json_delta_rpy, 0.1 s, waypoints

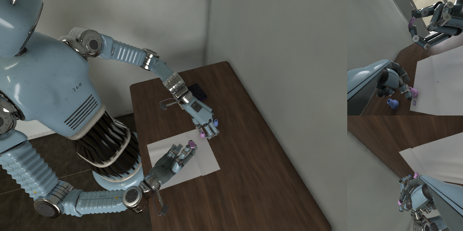R 557 82 919, 22 67 71, 8 71 -70, 16, tips 16 72 127, 26 104 128, 7 105 128, -10 65 58, -22 63 51. L 549 219 806, 0 0 -100, -98 17 0, 37, tips 16 -63 127, 25 -116 128, 7 -116 127, -10 -63 72, -21 -61 63. Camera 682 -129 1523, -34 42 -84, 86 51 -9

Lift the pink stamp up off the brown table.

{"right": {"position": {"x": 0.1, "y": 0.3, "z": 0.1}, "grip": 0.01, "thumb": {"thumb_x": 0.7, "thumb_y": 7.0, "thumb_z": -2.2}, "index": {"index_x": 0.0, "index_y": -4.0, "index_z": -1.0}, "middle": {"middle_x": 0.4, "middle_y": -6.0, "middle_z": -1.8}, "ring": {"ring_x": 0.3, "ring_y": 0.0, "ring_z": 0.6}, "little": {"little_x": 0.2, "little_y": -0.9, "little_z": 0.2}}, "left": {"position": {"x": 0.2, "y": 0.3, "z": -13.9}, "rotation": {"roll": -0.2, "pitch": -0.2, "yaw": 0.0}, "thumb": {"thumb_x": 0.1, "thumb_y": 0.0, "thumb_z": 0.0}, "index": {"index_x": 0.0, "index_y": 0.1, "index_z": 0.1}, "middle": {"middle_x": 0.0, "middle_y": 0.0, "middle_z": -0.1}, "ring": {"ring_x": -0.2, "ring_y": 0.2, "ring_z": 0.1}, "little": {"little_x": 0.7, "little_y": -0.3, "little_z": -0.2}}}
